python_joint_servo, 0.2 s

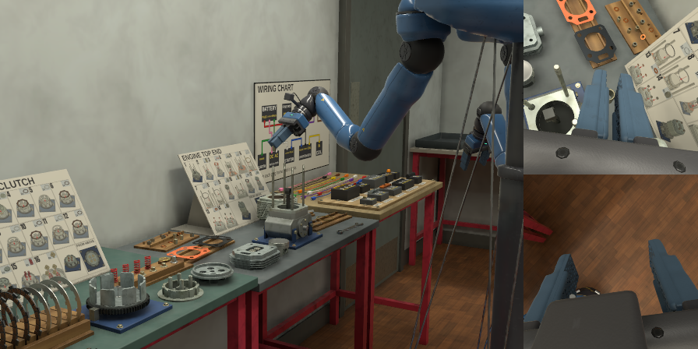R joints 31 -14 143 0 -98 -19, 362 -390 996, 44 -27 -86, -26 -95 17, 70. L joints -9 36 84 -56 -112 -112, 623 297 1091, 7 76 -64, 100 -9 0, 11. Torso joints 713. Base. Camera -1136 1565 1349, 81 -56 -17, -57 -82 0
right.servo_j([0.549, -0.253, 2.499, -0.002, -1.702, -0.330])
right.gripper.move(0.070)
left.servo_j([-0.165, 0.627, 1.472, -0.969, -1.954, -1.949])
left.gripper.move(0.011)
torso.move(0.713)
base.move(0.000, 0.000, 0.000)

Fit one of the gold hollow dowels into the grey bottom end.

right.servo_j([0.539, -0.250, 2.497, -0.010, -1.704, -0.324])
left.servo_j([-0.162, 0.630, 1.463, -0.965, -1.950, -1.946])
left.gripper.move(0.000)
base.move(-0.017, -0.019, 0.015)
